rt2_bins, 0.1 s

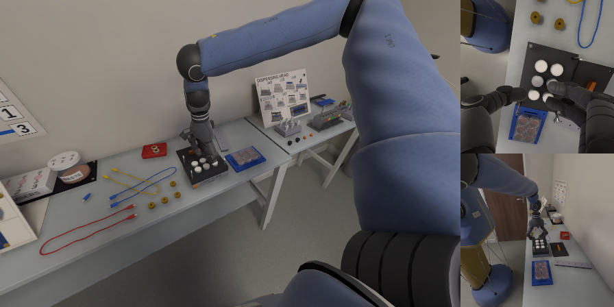R 644 -145 120, 1 0 -100, 96 28 1, 32, tips 0 -28 159, 15 26 160, -15 26 161. Base. Camera 134 -38 591, 69 -29 -66, -39 -92 0

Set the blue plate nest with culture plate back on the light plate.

0 129 121 134 128 128 157 138 128 120 135 128 133 131 128 133 131 128 128 128
